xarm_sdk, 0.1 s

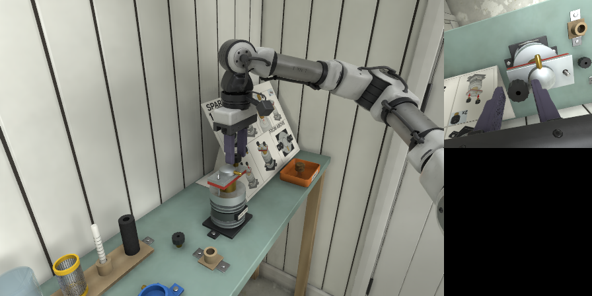R 677 64 173, 1 0 -100, -19 98 0, 38. Camera 276 469 445, 68 -61 -41, -67 -74 -2
arm.set_servo_cartesian([677.2, 63.6, 173.3, 179.9, 0.4, -169.2])
arm.set_gripper_position(296)

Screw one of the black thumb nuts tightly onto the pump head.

arm.set_servo_cartesian([677.4, 63.5, 173.1, 179.8, 0.4, -169.3])
arm.set_gripper_position(126)
